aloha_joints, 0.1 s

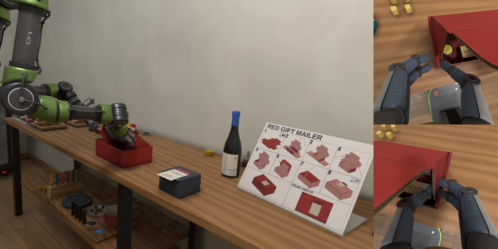R joints 5 -18 102 58 -73 35, 466 -122 118, 68 24 -69, 34 -94 0, 0, tips 0 -6 144, 12 12 146, -12 9 145. L joints 4 -22 113 52 -77 51, 431 134 141, 59 -16 -79, -25 -97 1, 18, tips 0 17 146, 12 -19 147, -12 -17 146. Torso joints 791. Base. Camera -245 -1219 463, 69 70 -19, 72 -69 7
[0.077, -0.385, 1.965, 0.909, -1.337, 0.886, 0.14, 0.000, 0.017, 0.146, 0.012, -0.019, 0.147, -0.012, -0.017, 0.146, 0.084, -0.310, 1.781, 1.015, -1.277, 0.616, 0.00, 0.000, -0.006, 0.144, 0.012, 0.012, 0.146, -0.012, 0.009, 0.145, 0.791, 0.000, 0.000, 0.000]

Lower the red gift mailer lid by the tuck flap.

[0.074, -0.317, 2.142, 0.761, -1.533, 1.341, 0.07, 0.000, 0.012, 0.146, 0.012, -0.013, 0.147, -0.012, -0.012, 0.146, 0.082, -0.305, 1.775, 1.011, -1.288, 0.618, 0.00, 0.000, 0.008, 0.136, 0.012, -0.011, 0.136, -0.012, 0.008, 0.145, 0.791, 0.000, 0.000, 0.000]
